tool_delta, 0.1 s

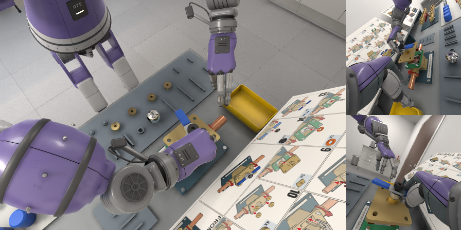R 57 458 171, 30 89 36, 81 -43 39, 0, tips 15 46 121, 23 53 124, 5 42 119, -11 43 56. L 110 459 339, 14 98 -15, 12 13 98, 63, tips 15 1 125, 17 -47 124, 4 -106 125, -12 -107 121. Base. Camera 605, -2 88 48, 100 2 0

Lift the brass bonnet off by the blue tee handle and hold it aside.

R501491493500501500500t501527486i495477489m500493495r500500500 L500500500500500500499t501499500i500498500m500500500r500501500 B500500500
